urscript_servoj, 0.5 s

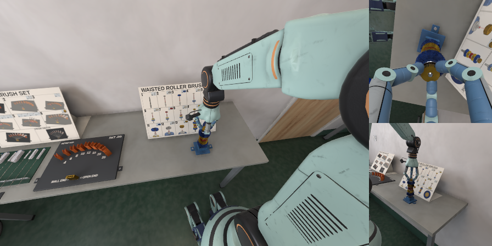R joints 5 -5 119 1 55 20, 339 -29 184, -1 0 -100, 91 -42 -1, 22, tips 0 -20 146, 18 7 146, -14 11 145. Torso joints 189. Base. Camera 49 183 634, 60 -22 -77, -35 -94 0
servoj([0.0856, -0.0841, 2.0824, 0.0173, 0.9656, 0.3414])
rq_move(215)
set_thumb([0.000, -0.020, 0.146])
set_index([0.018, 0.007, 0.146])
set_middle([-0.014, 0.011, 0.145])
set_torso([0.189])
set_base([0.000, 0.000, 0.0000])

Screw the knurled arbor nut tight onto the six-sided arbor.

servoj([0.0861, -0.0850, 2.0833, 0.0176, 0.9654, 0.3406])
rq_move(222)
set_thumb([0.001, 0.009, 0.128])
set_index([-0.022, -0.003, 0.118])
set_middle([0.012, -0.017, 0.119])
